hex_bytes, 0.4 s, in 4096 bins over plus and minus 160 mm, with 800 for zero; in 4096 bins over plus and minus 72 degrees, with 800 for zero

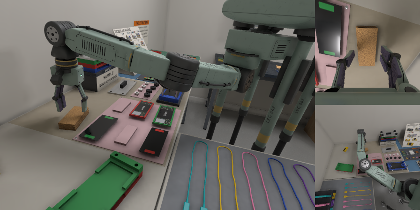R -275 328 567, 0 100 0, -100 0 3, 70. Base. Camera 381, 4 46 89, 100 -9 0

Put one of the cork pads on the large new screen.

8067F38508008008006A7800800800
